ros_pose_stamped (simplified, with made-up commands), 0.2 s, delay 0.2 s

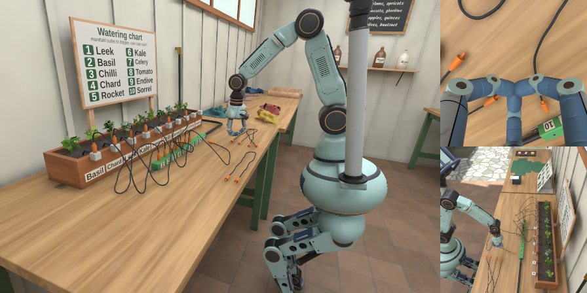R 381 19 69, 1 -1 -100, 94 34 0, 0, tips 0 -6 133, 7 5 133, -6 5 134. Base. Camera 59 1074 418, 32 -88 -35, -93 -36 6
pose: {position: {x: 0.3812, y: 0.0185, z: 0.0685}, orientation: {x: 0.576, y: 0.817, z: -0.001, w: 0.005}}
gripper: {position: 0.0000}
thumb: {thumb_x: 0.0000, thumb_y: -0.0058, thumb_z: 0.1330}
index: {index_x: 0.0069, index_y: 0.0049, index_z: 0.1326}
middle: {middle_x: -0.0064, middle_y: 0.0047, middle_z: 0.1336}
base: {forward: 0.0000, left: 0.0000, turn_left: 0.000}

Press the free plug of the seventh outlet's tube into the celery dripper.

pose: {position: {x: 0.3995, y: 0.0183, z: 0.0814}, orientation: {x: 0.579, y: 0.815, z: 0.007, w: 0.029}}
gripper: {position: 0.0216}
thumb: {thumb_x: 0.0000, thumb_y: -0.0222, thumb_z: 0.1338}
index: {index_x: 0.0180, index_y: 0.0108, index_z: 0.1324}
middle: {middle_x: -0.0185, middle_y: 0.0118, middle_z: 0.1323}
